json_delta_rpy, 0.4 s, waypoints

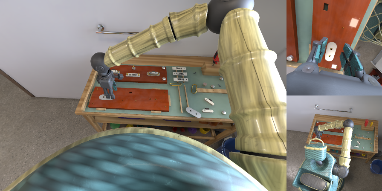R 507 300 95, 2 1 -100, -99 -13 -2, 50. Base. Camera 120 16 700, 55 13 -82, 22 -97 0

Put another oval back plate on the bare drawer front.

{"arm": {"position": {"x": 5.6, "y": -140.4, "z": 0.9}, "rotation": {"roll": 1.3, "pitch": 1.0, "yaw": -6.5}}}
